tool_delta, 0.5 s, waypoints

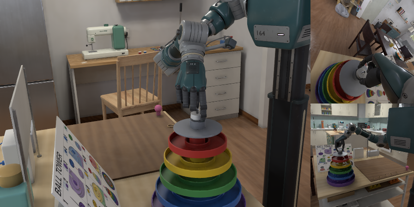R 100 321 831, 1 100 0, -14 0 -99, 13, tips 3 27 125, 27 65 126, 6 45 69, -10 42 63, -21 40 57. Base. Camera 616, -1 33 95, 100 5 0

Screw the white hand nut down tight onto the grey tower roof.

R500500500500500500490t515503498i489499498m500500499r500500500l500500500 B500500500
